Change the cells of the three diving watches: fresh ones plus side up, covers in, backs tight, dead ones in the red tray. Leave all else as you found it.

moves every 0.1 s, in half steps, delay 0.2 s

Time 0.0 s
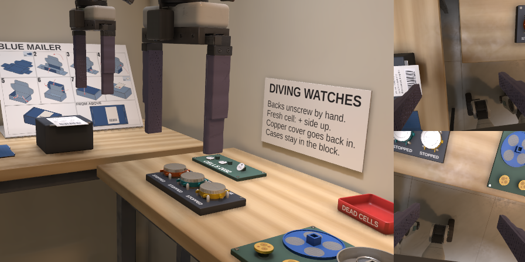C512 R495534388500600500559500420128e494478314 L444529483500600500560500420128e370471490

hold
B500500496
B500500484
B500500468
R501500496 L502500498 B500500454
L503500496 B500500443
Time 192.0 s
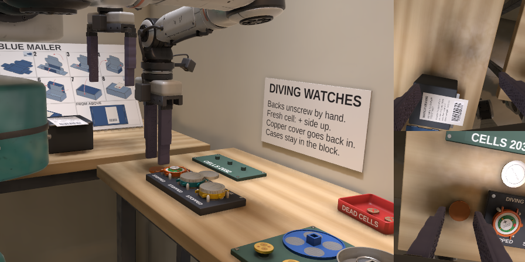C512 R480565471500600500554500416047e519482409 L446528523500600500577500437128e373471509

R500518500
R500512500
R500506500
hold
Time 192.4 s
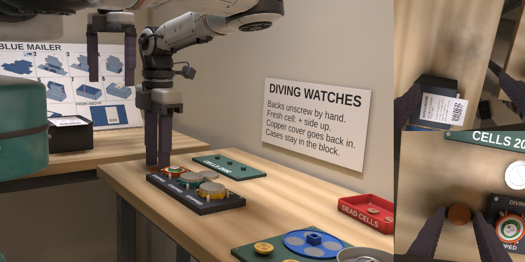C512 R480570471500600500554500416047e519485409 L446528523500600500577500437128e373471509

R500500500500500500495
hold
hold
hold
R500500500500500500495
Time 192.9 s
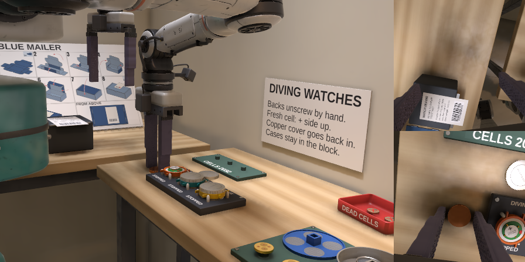C512 R480570471500600500554500416044e519485409 L446528523500600500578500437128e373471509

hold
R500500500500500500495
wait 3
R503476496
R506450487
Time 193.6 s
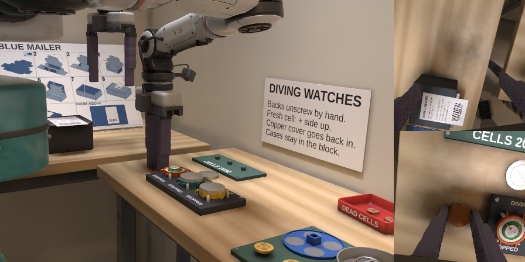C512 R480570471500600500554500416038e519485409 L446528523500600500577500437128e373471509

R523440461
R537446435
R541470428
R535498437498500502500
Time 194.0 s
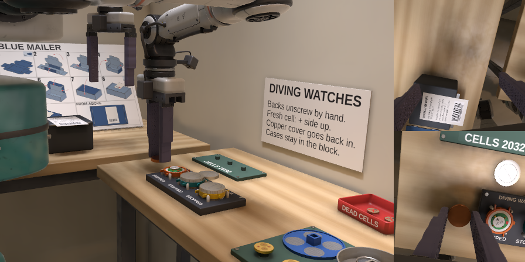C512 R484560466501600501554500416038e526478401 L446528523500600500577500437128e373471509

R523518461
R511526484
R503522494
R500514500
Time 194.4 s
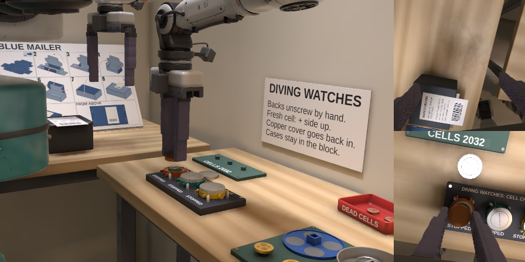C512 R490560454500600500554500416038e531479392 L446528523500600500577500437128e373471509

R500508500
R500508500
R500506500
R500504500500500500510
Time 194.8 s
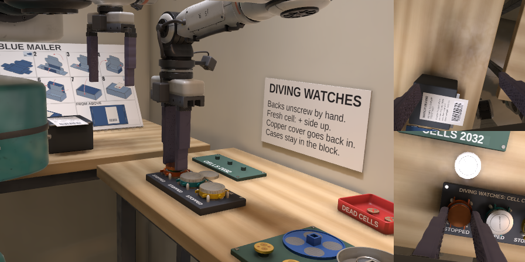C512 R491563454500600500554500416038e531480393 L446528523500600500578500437128e373471509

R500502500500500500509
hold
hold
hold
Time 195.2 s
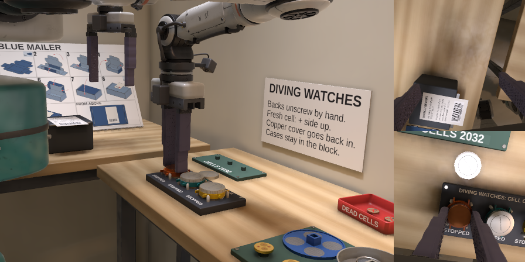C512 R491564454500600500554500416038e531480393 L446528523500600500577500437128e373471509

hold
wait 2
R506482503
R516466511500500500507
R544472526
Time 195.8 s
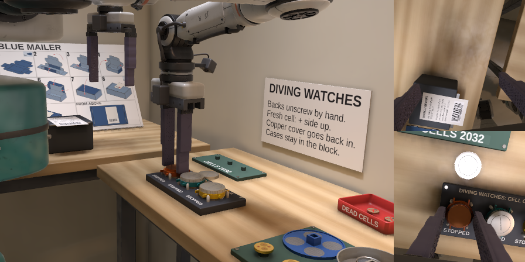C512 R491563454500600500554500416047e531480393 L446528523500600500577500437128e373471509

R568492540
R566510540
R553520533
R533524520
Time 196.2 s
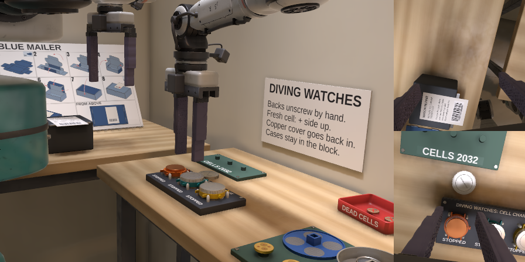C512 R501559461500600500554500416054e531480393 L446528523500600500577500437128e373471509

R516522511
R507516505
R502508502
R500504500
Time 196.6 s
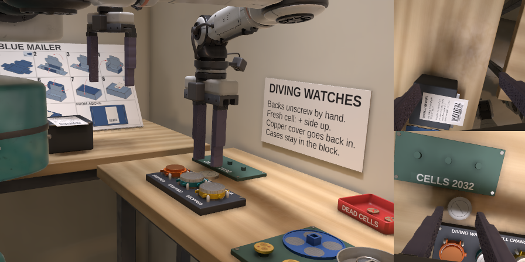C512 R508564465500600500554500416054e530482394 L446528523500600500577500437128e373471509

hold
hold
hold
R500512498
R500524498
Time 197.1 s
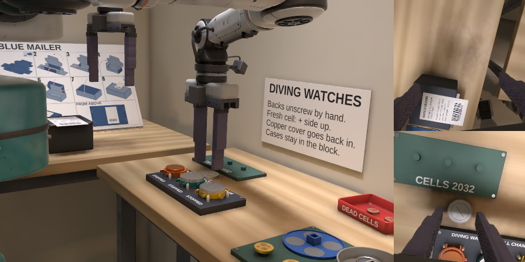C512 R508565465500600500554500416054e530483394 L446528523500600500577500437128e373471509

R500526500
R500518502
R500510502
R500506500
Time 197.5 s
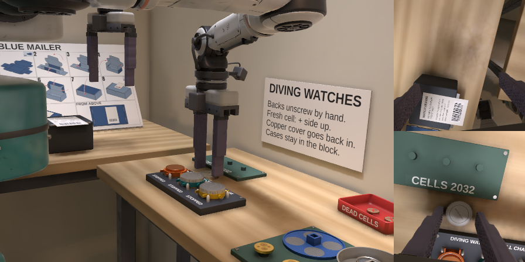C512 R508569465500600500554500416054e530485395 L446528523500600500577500437128e373471509

hold
hold
R500500500500500500460
R500500500500500500460
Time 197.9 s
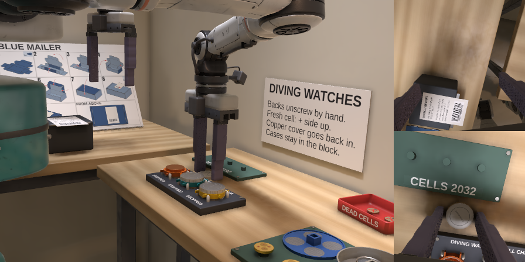C512 R508570465500600500554500416054e530485395 L446528523500600500577500437128e373471509

R500500500500500500460
R500500500500500500460
R500500500500500500490
R500500500500500500490
R500500500500500500490
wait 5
R498474498
R491448494
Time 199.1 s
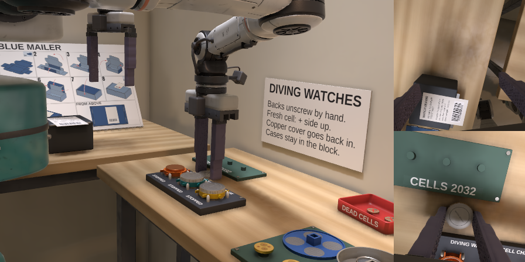C512 R508570465500600500554500416044e530485395 L446528523500600500577500437128e373471509

R465440480
R437450463
R430472458
R438494461
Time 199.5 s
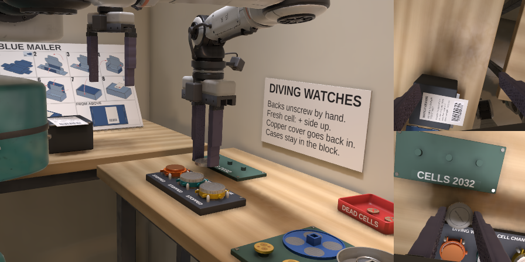C512 R503560462500600501554500416044e531479392 L446528523500600500577500437128e373471509

R458510474
R478518488
R491518494500504502500
R496512497500510500500
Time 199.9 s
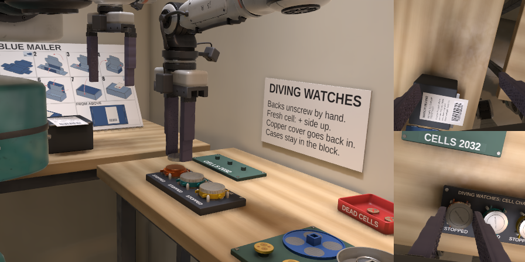C512 R491559455500600500554500416044e531480392 L446528523500600500578500437128e373471509

R500508500500518500500
R500506500500524500500
R500506500500534500500
R500504500500542500500
